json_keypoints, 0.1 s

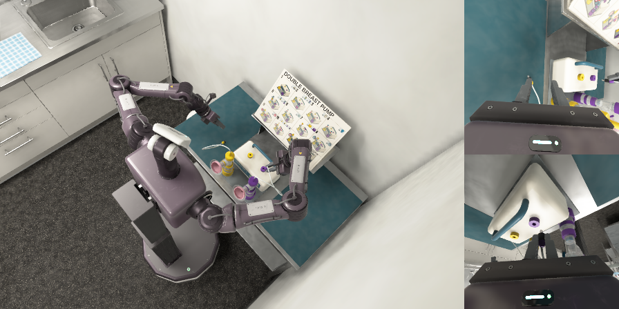R 487 -164 166, -37 40 -84, -65 -75 -7, 13. L 470 179 152, 38 -49 -79, -4 -86 51, 39. Base. Camera -127 -434 1553, 34 28 -90, 74 -66 7
{"right": {"points": [530.4, -212.2, 266.5, 497.3, -152.0, 166.7, 475.8, -176.8, 164.3]}, "left": {"points": [423.8, 237.2, 246.4, 468.4, 153.5, 167.2, 470.9, 204.0, 137.1]}, "base": [0.0, 0.0, 0.000]}

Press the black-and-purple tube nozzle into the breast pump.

{"right": {"points": [543.2, -193.6, 260.0, 504.7, -135.7, 161.3, 485.9, -154.9, 161.0]}, "left": {"points": [416.8, 232.3, 221.4, 466.3, 152.0, 141.5, 457.7, 200.5, 109.2]}, "base": [-0.1, 0.2, 0.001]}
